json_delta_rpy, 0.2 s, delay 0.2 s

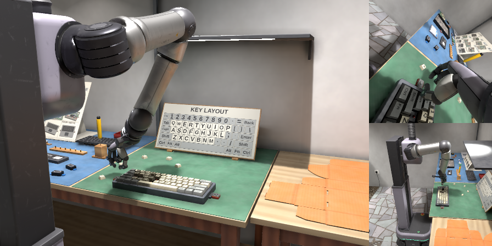R 329 10 42, -1 0 -100, 25 97 0, 7, tips 14 26 91, 15 54 92, 5 37 63, -9 34 56. Base. Camera -497 -587 421, 89 39 -22, 40 -92 -1

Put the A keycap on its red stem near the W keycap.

{"arm": {"position": {"x": -1.4, "y": 16.3, "z": -8.5}, "rotation": {"roll": 0.2, "pitch": 0.0, "yaw": -3.8}, "grip": 0.16}}
